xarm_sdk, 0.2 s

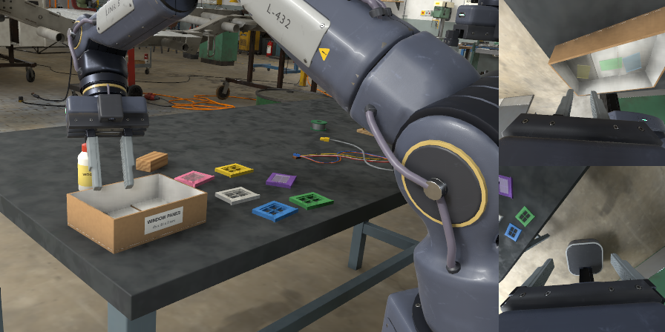R 446 3 238, 0 0 -100, 0 -100 0, 110. L 382 550 82, -54 -19 -82, 34 -94 -1, 32. Camera -308 419 328, 95 -8 -29, -6 -100 8
right.set_servo_cartesian([445.5, 3.5, 237.7, 179.9, 0.1, 0.0])
right.set_gripper_position(850)
left.set_servo_cartesian([381.9, 550.1, 82.4, -179.5, 35.2, 20.2])
left.set_gripper_position(249)

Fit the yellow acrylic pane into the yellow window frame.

right.set_servo_cartesian([445.6, 3.5, 237.7, 180.0, 0.1, 0.0])
left.set_servo_cartesian([382.9, 548.2, 70.8, -179.7, 35.1, 20.3])
